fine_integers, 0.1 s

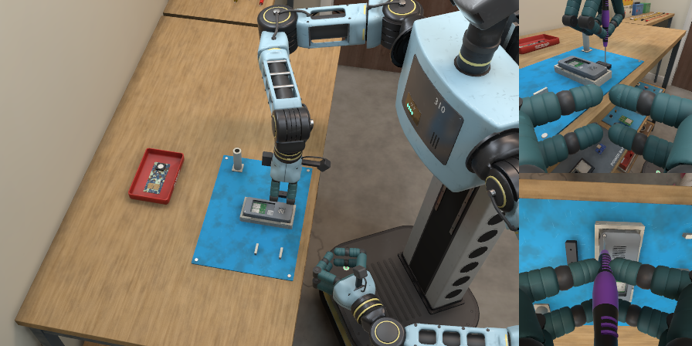R 412 -38 79, 3 0 -100, 44 90 1, 3, tips 18 -10 107, 19 9 107, -19 5 109, -19 -4 109. L 375 142 76, 11 -99 -12, -99 -11 0, 3, tips 19 10 109, 19 -10 109, -19 -10 109, -19 10 109. Base. Camera 707 680 1135, -19 -59 -79, -95 31 0
41228,-3752,7914,7108,30315,43,288,1824,-976,10710,1857,932,10747,-1857,485,10871,-1857,-444,10887,37493,14174,7612,13826,-12342,12326,343,1856,1000,10935,1857,-963,10872,-1857,-966,10885,-1857,1017,10878,0,0,0

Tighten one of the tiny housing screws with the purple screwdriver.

41194,-3716,7578,7105,30323,48,0,1771,22,9962,2757,-573,9351,-1857,-1311,9224,-1857,1362,9161,37483,14179,7614,13829,-12341,12321,326,1856,973,10885,1857,-978,10885,-1857,-976,10853,-1857,961,10863,-4,1,0
